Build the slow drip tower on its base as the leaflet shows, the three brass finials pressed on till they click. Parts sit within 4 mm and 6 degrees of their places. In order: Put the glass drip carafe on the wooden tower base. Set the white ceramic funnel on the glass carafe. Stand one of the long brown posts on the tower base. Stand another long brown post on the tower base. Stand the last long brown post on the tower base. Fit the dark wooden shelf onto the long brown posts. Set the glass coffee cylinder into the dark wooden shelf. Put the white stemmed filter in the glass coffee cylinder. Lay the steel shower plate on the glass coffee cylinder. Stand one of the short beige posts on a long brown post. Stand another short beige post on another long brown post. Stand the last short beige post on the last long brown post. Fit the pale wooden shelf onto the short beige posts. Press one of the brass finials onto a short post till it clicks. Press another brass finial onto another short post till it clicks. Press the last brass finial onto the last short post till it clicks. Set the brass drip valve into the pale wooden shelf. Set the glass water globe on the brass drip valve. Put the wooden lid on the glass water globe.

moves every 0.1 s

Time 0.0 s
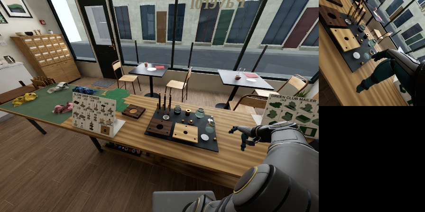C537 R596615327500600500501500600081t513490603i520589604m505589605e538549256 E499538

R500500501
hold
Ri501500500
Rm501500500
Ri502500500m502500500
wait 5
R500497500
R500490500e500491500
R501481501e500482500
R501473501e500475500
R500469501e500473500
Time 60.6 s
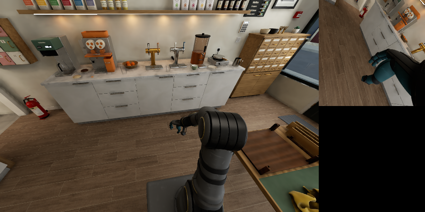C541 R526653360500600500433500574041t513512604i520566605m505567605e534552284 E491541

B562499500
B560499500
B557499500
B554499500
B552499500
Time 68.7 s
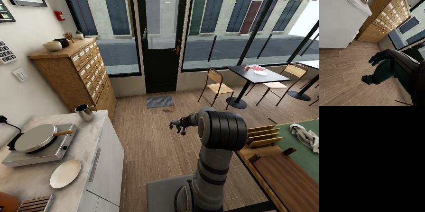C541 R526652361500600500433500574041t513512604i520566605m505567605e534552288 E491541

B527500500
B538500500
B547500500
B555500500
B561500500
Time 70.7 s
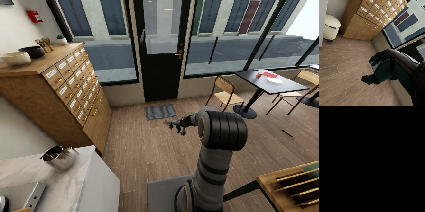C541 R526653361500600500433500574041t513512604i520566605m505567605e534552287 E491541

B525499475
B530499470
B535499465
B540499460
B545498456
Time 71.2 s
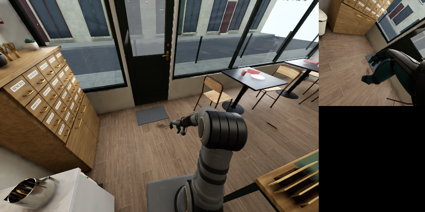C541 R526653361500600500433500574041t513512604i520566605m505567605e534552286 E491541

B550498451
B554497447
B557497443
B560497440
B564497437
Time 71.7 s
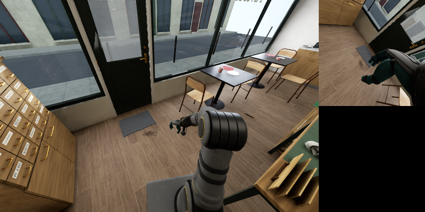C541 R526653361500600500433500574041t513512604i520566605m505567605e534552285 E491541

B567496434
B569495431
B571495429
B573495428
B575495426
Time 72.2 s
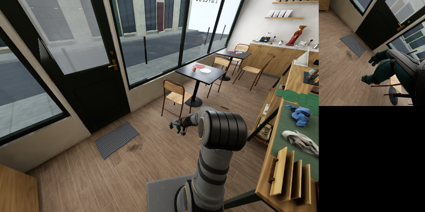C541 R526653361500600500433500574041t513512604i520566605m505567605e534552284 E491541

B575495425
B575495425
B576495425
B576495426
B574495426
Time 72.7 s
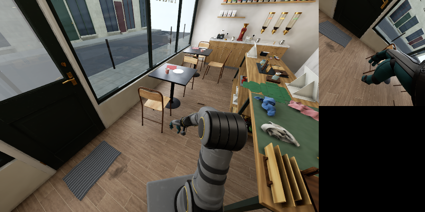C541 R526653361500600500433500574041t513512604i520566605m505567605e534552283 E491541

B573495427
B572496429
B570496431
B567496433
B564496436
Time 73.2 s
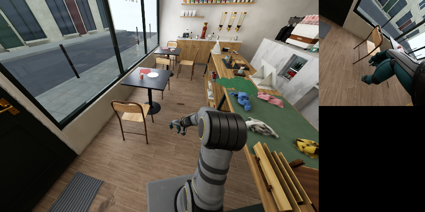C541 R526653360500600500433500574041t513512604i520566605m505567605e534552284 E491541

B562496439
B559497442
B555497446
B550498450
B546498454
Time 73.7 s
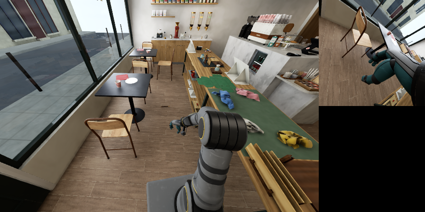C541 R526653360500600500433500574041t513512604i520566605m505567605e534552285 E491541

B541498459
B537498464
B532499469
B526500474
B521500479
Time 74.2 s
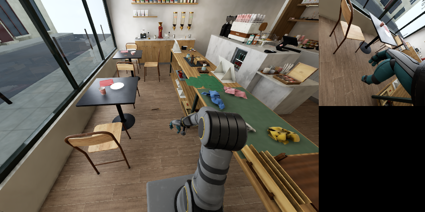C541 R526653360500600500433500574041t513512604i520566605m505567605e534552286 E491541

B516500484
B510500489
B504500495
hold
hold
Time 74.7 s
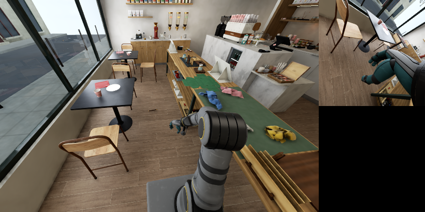C541 R526653361500600500433500574041t513512604i520566605m505567605e534552288 E491541

hold
hold
B501500500
B503500500
B507500500
B511500500
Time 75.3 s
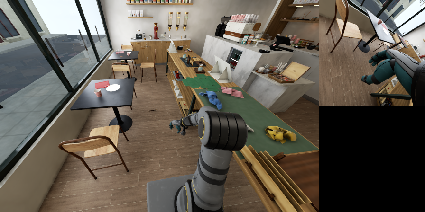C541 R526653361500600500433500574041t513512604i520566605m505567605e534552288 E491541

B516500500
B520499500
B525499499
B529500499
B533500500
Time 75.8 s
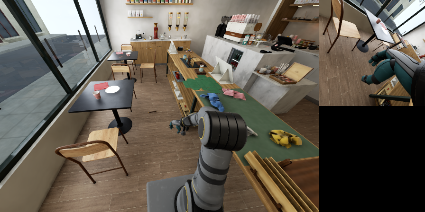C541 R526653361500600500433500574041t513512604i520566605m505567605e534552288 E491541

B536499500
B540499499
B544499499
B547499499
B551499499
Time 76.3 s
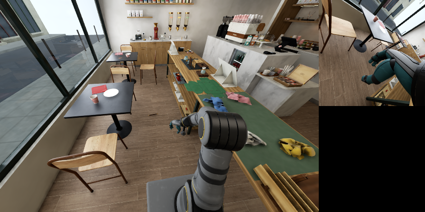C541 R526653361500600500433500574041t513512604i520566605m505567605e534552288 E491541

B554499499
B557499500
B560499500
B563499499
B565499499
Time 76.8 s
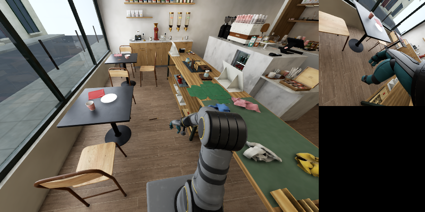C541 R526653361500600500433500574041t513512604i520566605m505567605e534552288 E491541

B567499499
B569499499
B571499499
B573499499
B574499499
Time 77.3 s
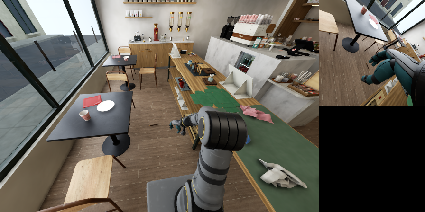C541 R526653361500600500433500574041t513512604i520566605m505567605e534552288 E491541

B575498499
B576498499
B577499499
B577499499
B577499499
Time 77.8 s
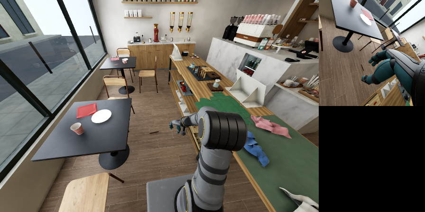C541 R526653361500600500433500574041t513512604i520566605m505567605e534552288 E491541

B577498499
B577498499
B576499499
B575499499
B574499499
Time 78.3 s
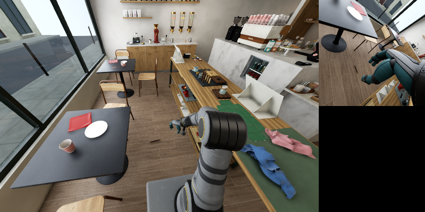C541 R526653361500600500433500574041t513512604i520566605m505567605e534552288 E491541

B573498499
B572498499
B570499499
B568499499
B565499499
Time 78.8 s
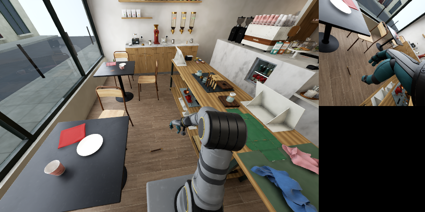C541 R526653361500600500433500574041t513512604i520566605m505567605e534552287 E491541

B563499499
B560499499
B557499499
B554499499
B552499499
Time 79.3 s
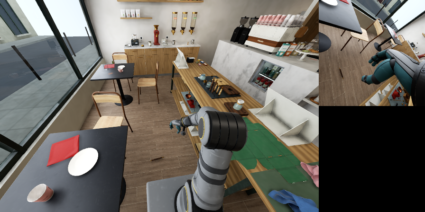C541 R526653361500600500433500574041t513512604i520566605m505567605e534552287 E491541

B548499499
B544499500
B541499500
B537499499
B533500499
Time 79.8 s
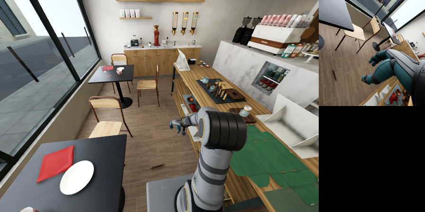C541 R526653360500600500433500574041t513512604i520566605m505567605e534552287 E491541

B529500500
B525500500
B521499500
B517499500
B512500500
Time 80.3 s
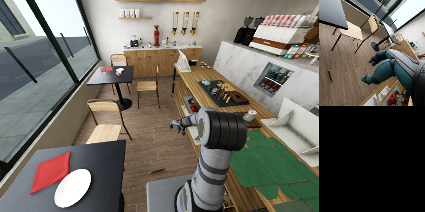C541 R526653360500600500433500574041t513512604i520566605m505567605e534552287 E491541

B508500500
hold
hold
hold
hold
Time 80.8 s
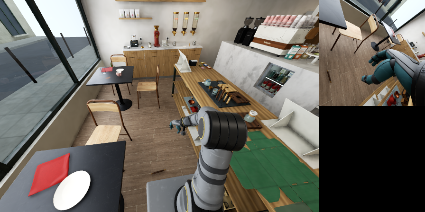C541 R526653361500600500433500574041t513512604i520566605m505567605e534552288 E491541

hold
hold
R501504501499501499500
R502512502497502497500
R504524504494503494500
R505536506492504492500e501513527
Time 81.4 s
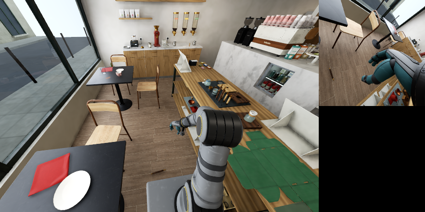C541 R527658361504600495435506576041t513512604i520566605m505567605e534553290 E491541

R505548508491505489500e502519535
R504557509491507488500e503526541
R501565511493508487500e503533545
R497571512495509488500e503540547
R492576512498509489500e503548548
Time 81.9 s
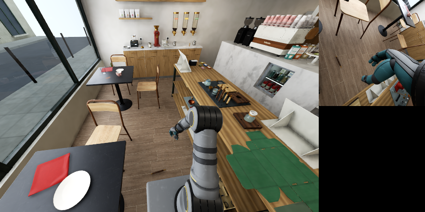C541 R528683365519596482446526580041t513512604i520566605m505567605e535565307 E491541

R484578512501509492500
R476578510505510496500e504560541
R469576508508511500500e505564536
R463571506510512504500e507566529
R460564503511512508500e507564522
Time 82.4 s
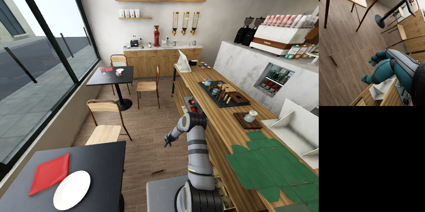C541 R517715369520597485459522589042t513512604i520566605m505567605e536589324 E491541

R459556500511512510500e506563516
R461547498511512512500e505556510
R465537497510512512500
R471528496509510511500
R478520497507508509500
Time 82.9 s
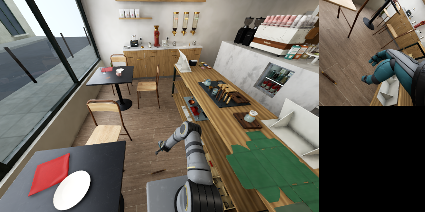C541 R502732368504600497473504596042t513512604i520566605m505567605e537611328 E491541

R486512498505505506500
R493506499
hold
hold
hold
R500500500
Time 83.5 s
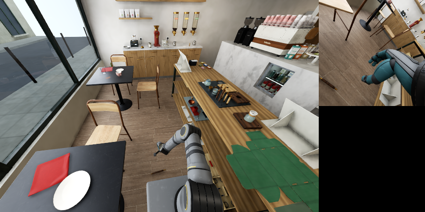C541 R499734368500600500476500597042t513512604i520566605m505567605e538617328 E491541

R500502500
R500505500e497504500
R500510500e496509501
R500516500e498514500
R501521500e499521501
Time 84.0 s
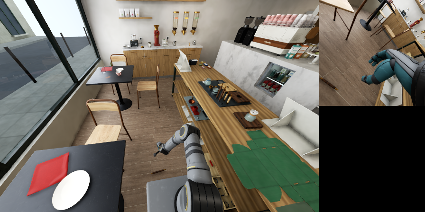C541 R499735368500600500476500597042t513512604i520566605m505567605e537616328 E491541

R501525500e500526500
R501529500e500529500
R500531500e500531500
R500530500e500531500
R500530500e500530500
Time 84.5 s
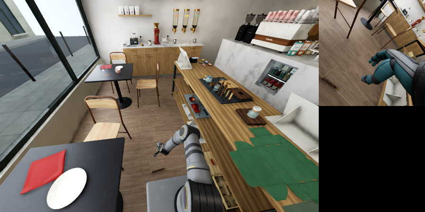C541 R499736368500600500476500597042t513512604i520566605m505567605e537617328 E491541

R501528500e500529500
R501526500e500527500
R500525500e500525500
R500526500e500526500
R500527500e500527500
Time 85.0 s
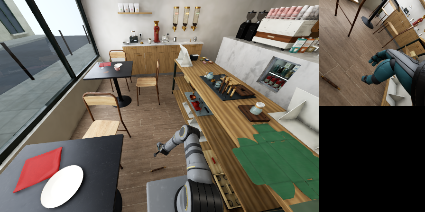C541 R499736368500600500476500597042t513512604i520566605m505567605e537617328 E491541

R500526500e500527500
R500524500e500524500
R500525500e500525500
R501527500e500527500
R501527500e500527500
